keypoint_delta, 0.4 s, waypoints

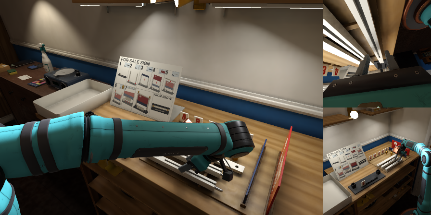R 67 525 479, -51 79 35, -57 0 -82, 44. Base. Camera 600, -2 52 85, 100 4 0

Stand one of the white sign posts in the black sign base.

R469548521499499501500500501 B500500500
